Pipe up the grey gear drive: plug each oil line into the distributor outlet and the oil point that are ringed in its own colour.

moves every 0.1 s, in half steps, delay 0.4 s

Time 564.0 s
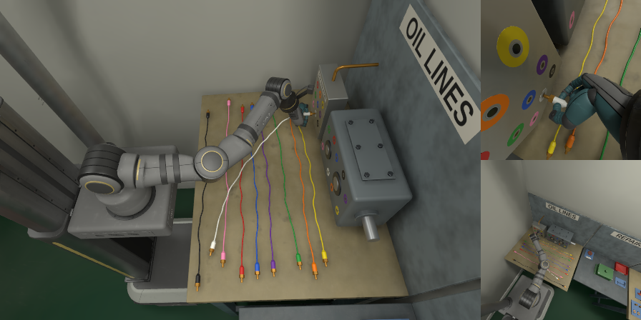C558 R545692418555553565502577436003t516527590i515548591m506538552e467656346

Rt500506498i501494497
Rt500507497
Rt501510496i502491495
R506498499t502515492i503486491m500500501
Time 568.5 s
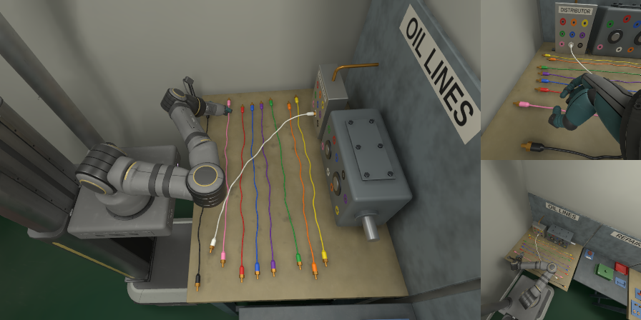C558 R465685423506578562597511477011t514523590i514556592m506536562e468645326

hold
hold
hold
hold
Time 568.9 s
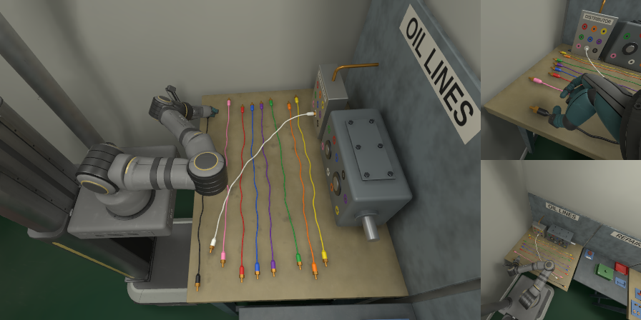C558 R454692424502584555600500497011t514523590i514556592m506536562e469642332

hold
hold
hold
R504500497
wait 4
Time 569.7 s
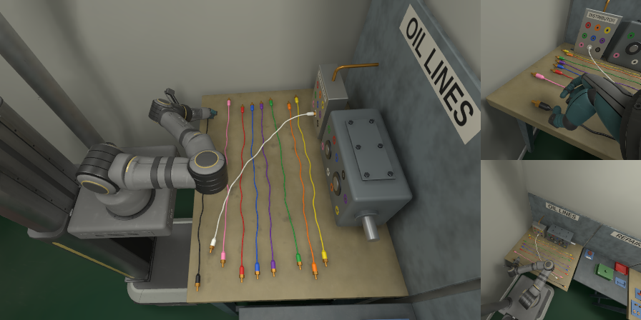C558 R452694424501584554600500499011t514523590i514556592m506536562e469643333

R501504510
R501510522500498500500t501503500i501497499e501516520
R500520534t501501501i500499500e502522530
R499528536502496500500t501503499i501496498e499522536
R500532530t500499500i499500500
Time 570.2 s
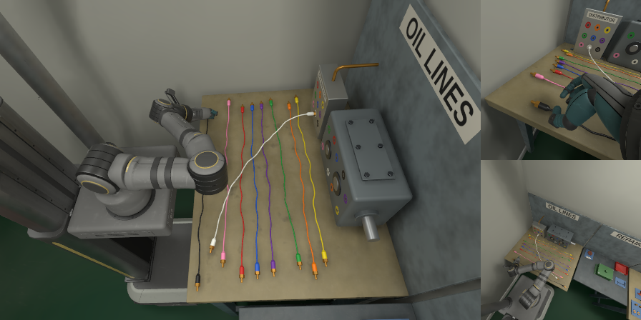C558 R453694424501584554600500499011t514523590i514556592m506536562e469643332

R501532522t500499500
R502528512
R501526504i500501501
R500522500
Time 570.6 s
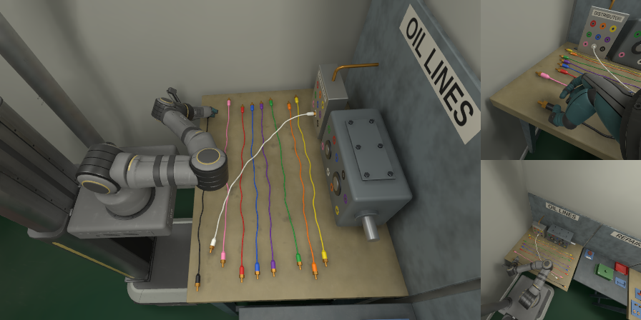C558 R453697429501584554600499500007t515525590i515553590m506536562e469645336

R500518498
R500512500
hold
hold
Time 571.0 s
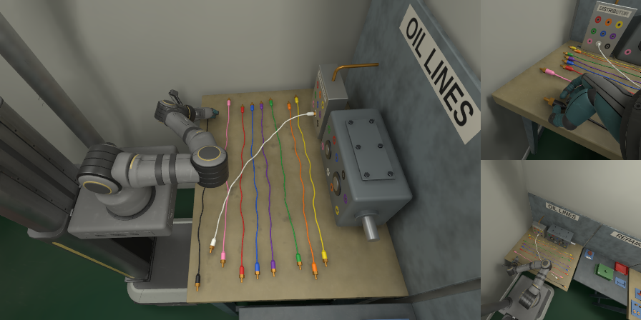C558 R453702431500584555600499500009t515524590i515555592m506536562e469647339

Rm499501501
hold
hold
Rt499500501
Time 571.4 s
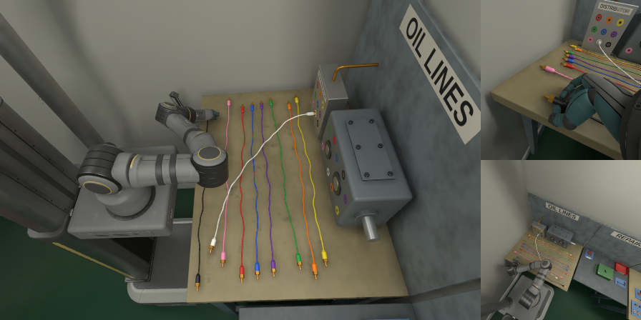C558 R453703431501584555600499500009t515524590i515555592m506536562e469648339

Ri499500500
Rt500503501i500497500
Rt500505500i500495500
hold
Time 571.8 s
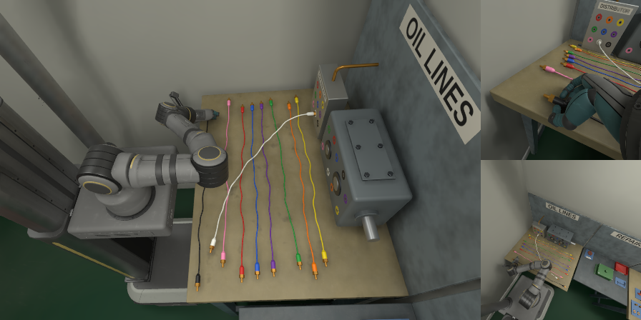C558 R453703431500584555600499500009t515524590i515555591m505537562e469648339

Ri500495500
Rt499497500i501495500
Rt499497500i500499500
Rt500502498i501496498m501500499
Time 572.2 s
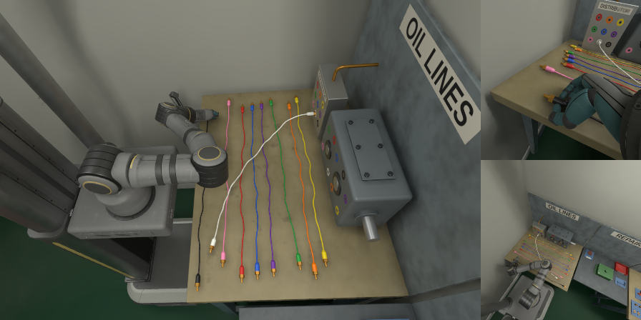C558 R453703431500584555600499500006t515526590i515552591m505537562e469648339

Rt500508497i501493496m501500497
R500498498t501511496i502491495
R502482498500502502500t500510496i501491496m500500497
R509462495503506504500t500510496m500500497
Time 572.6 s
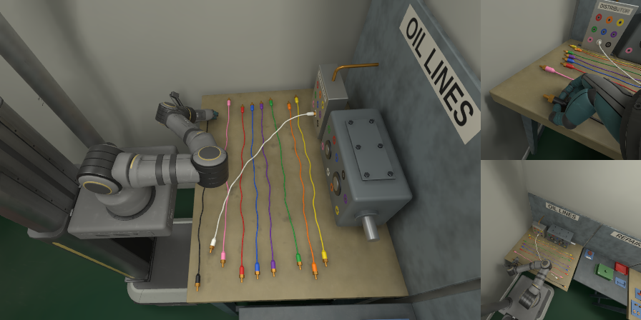C558 R453703431501584555600499500005t515526590i515549591m505537563e469648339

R523440491505520507500t500506498i501494498
R544426484510536513500t500503499i501496499m500500497
R571426475514550516500i501496498
R596436465517560520500m500500498e499508458
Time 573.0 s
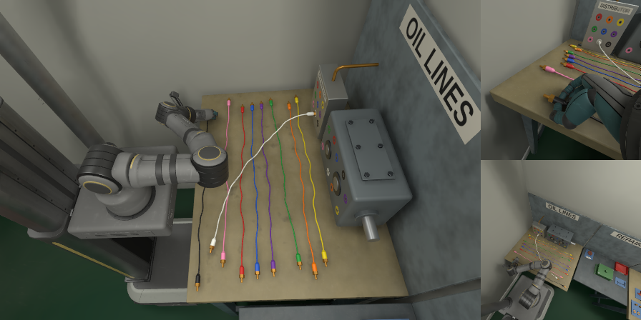C558 R453703431500584555600500500002t515528589i515548591m506537559e469648339

R616452459519564522500m500500498e496520452
R625466455519566522500t501505498m500500498
R629478455519568522500t501506497i501495497m500500498
R631484455519568522500t501507497i501494497m500501498
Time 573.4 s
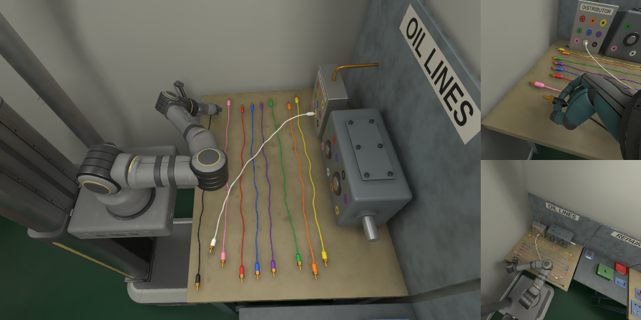C558 R462691428506580559597508478003t515527590i516548591m506537556e469646335

R631488455519568522500t501508497i501493496e495520480
R633492454519568522500t501509496i501492495e496520488
R633496454519568522500t501510496i502491495e498520498
R631500455519568522500e499516510
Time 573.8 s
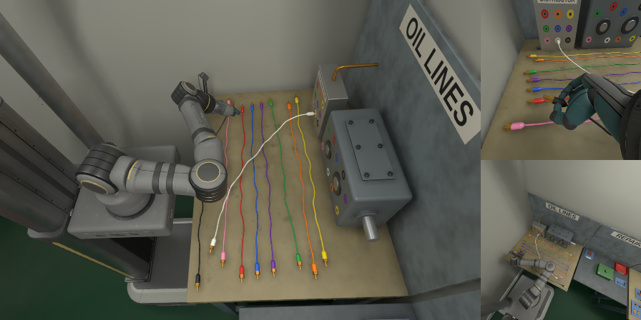C558 R479687423517576562585521451003t515528590i516548591m506537554e468649330

R631504457519568522500i502490495e501512520
R632506459519568522500t501510495e502506530
R632512461519568522500e504502544
R629518465519566522500e503500554
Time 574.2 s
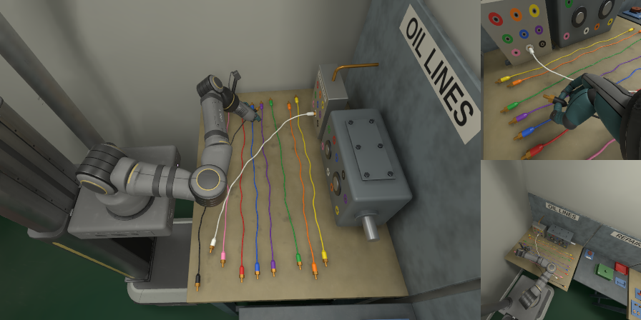C558 R503685415532573561555538426002t515528590i517548591m506538552e468652328

R617522471519562520500t504511495e502498560
R602526479516552516500e500496564
R581524487511538511500
R559520492
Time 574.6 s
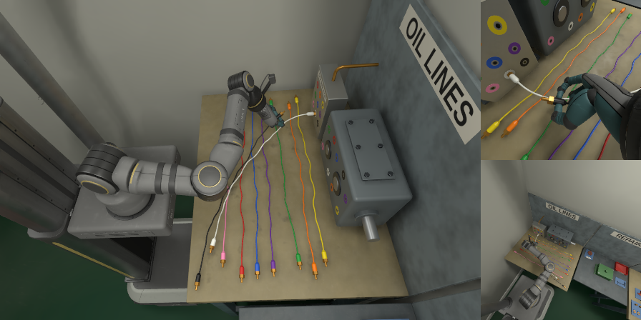C558 R524687409544572554520551416002t513528590i521547591m506538552e468653334

R538512497
Rt505511494i497490494
Rt504508496i496493496
R502500498t504505498i497496498
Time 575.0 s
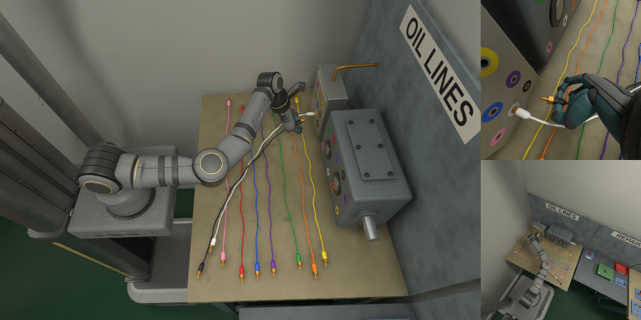C558 R538691407550572548496557418002t513528590i521547591m506538552e468652343

Ri500496498
Rt501505497
hold
hold
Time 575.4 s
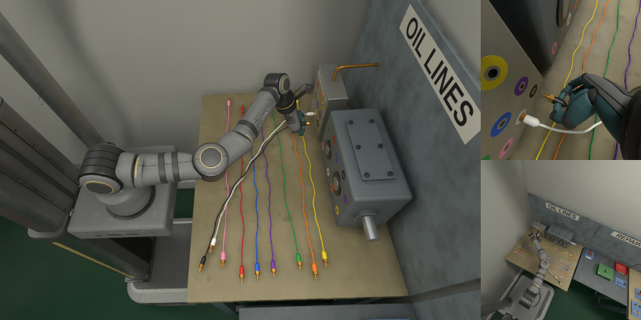C558 R541692407551572547495557418003t516528590i515548592m506538552e468652345

R510500497500488500500
R520500497500478500500
R524498497500478500500
R522498497
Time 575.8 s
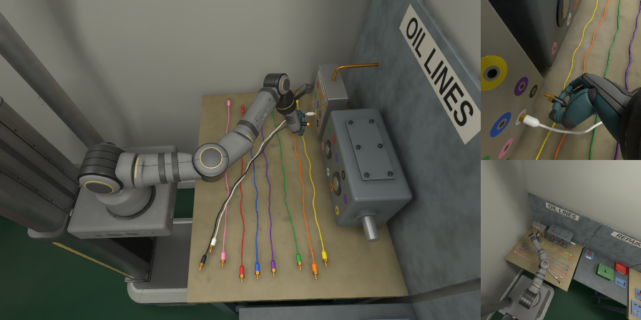C558 R541692407551572547495557418003t517528590i515548592m506538552e468652344

R518498498
R516498498t500505499
R514498498
R512498498
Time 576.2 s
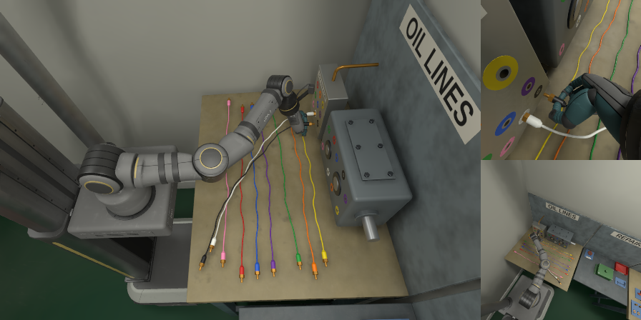C558 R543692406546572552503557418003t517528590i515548592m506538552e468651344

hold
hold
Rt500506497i501495497
Rt500507497i501494497
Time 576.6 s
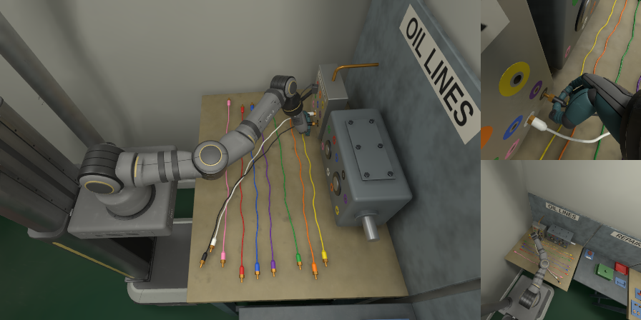C558 R546692406546572552504557418003t516528590i515548592m506538552e468650346

Rt500508496i501492496
Rt501508496i502491495
Rt501511495i502489494
R506498499499506496500t502517491i504484489m500500501
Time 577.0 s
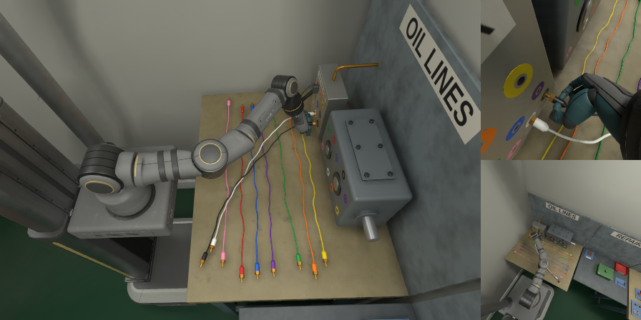C558 R546692406546572552504557418003t516528590i515548592m506538552e468650346

R512498498501510494500t502518490i503483488
R516498500501514492500i504482488
R518498500501514492500
R520498499501512492500m500500499
